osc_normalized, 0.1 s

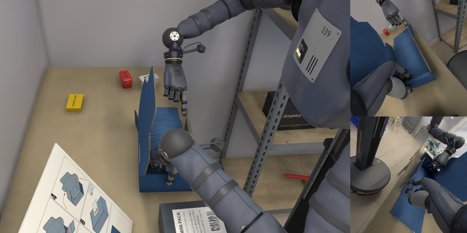R 357 -313 53, 5 4 -100, -17 98 3, 0, tips 33 78 95, 28 106 124, 5 40 64, -10 37 59, -22 37 54. L 394 24 50, -2 10 -99, -19 98 10, 4, tips 13 -34 124, 24 -52 125, 5 -54 125, -10 -43 56, -22 -42 50. Base. Camera 457 594 723, -9 -78 -63, -100 4 8

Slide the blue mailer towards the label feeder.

[0.000, 0.000, 0.000, 0.000, 0.000, 0.000, 1.00, 0.000, 0.000, 0.000, 0.000, 0.000, 0.000, 0.000, 0.000, 0.000, 0.000, 0.000, 0.000, 0.000, 0.000, 0.000, 0.001, 0.003, -0.034, 0.012, -0.002, -0.002, 1.00, 0.000, 0.000, 0.000, 0.000, 0.000, 0.000, 0.000, 0.000, 0.000, 0.000, 0.000, 0.000, 0.000, 0.000, 0.000, 0.000, 0.000, 0.000]
